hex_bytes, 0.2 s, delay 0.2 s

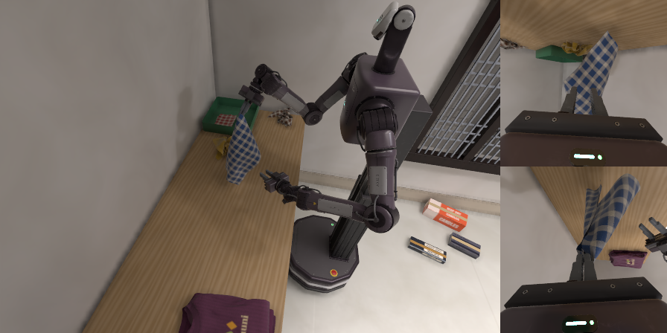R -25 678 1030, -48 77 -42, 85 30 -43, 3. L 92 912 869, -53 26 81, -84 0 -55, 25. Base. Camera 1145, 2 70 71, 100 -2 0

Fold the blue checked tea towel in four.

84178177B9608DC72DFA0800800800800800800C4E800800800
